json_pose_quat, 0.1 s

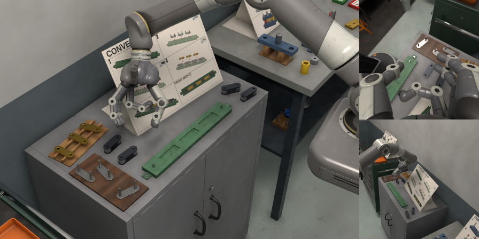R 656 212 160, -29 55 -79, 92 39 -7, 76, tips 0 -50 176, 30 51 178, 0 49 178, -30 -25 119. Base. Camera -52 1139 1210, 39 -63 -67, -85 -52 0
{"arm": {"position": [0.656, 0.212, 0.160], "rotation": [0.288, -0.531, -0.782, -0.154], "gripper": 0.076, "thumb": [0.000, -0.050, 0.176], "index": [0.030, 0.051, 0.178], "middle": [0.000, 0.049, 0.178], "ring": [-0.030, -0.025, 0.119]}, "base": [0.000, 0.000, 0.000]}

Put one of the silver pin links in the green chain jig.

{"arm": {"position": [0.668, 0.237, 0.152], "rotation": [0.263, -0.593, -0.739, -0.181], "ring": [-0.030, -0.025, 0.120]}}
